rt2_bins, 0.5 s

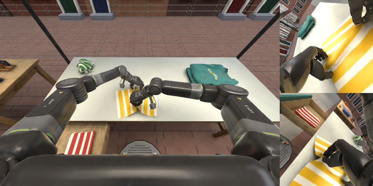R 373 24 880, 5 0 -100, 0 100 0, 0, tips 14 37 125, 21 51 126, 4 53 126, -12 47 121, -28 49 110. L 559 28 827, 12 0 -99, 0 100 0, 54, tips 15 -12 124, 21 -81 126, 4 -81 125, -12 -82 122, -27 -84 109. Base. Head 0 54. Camera 69 0 1445, 58 0 -81, 0 -100 0

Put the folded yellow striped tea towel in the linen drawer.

0 128 128 128 128 128 128 253 128 128 128 128 128 128 128 128 128 128 128 128 128 128 128 128 128 121 128 128 128 112 128 128 128 128 128 128 128 128 128 128 128 128 128 128 128 128 128 128 128 128
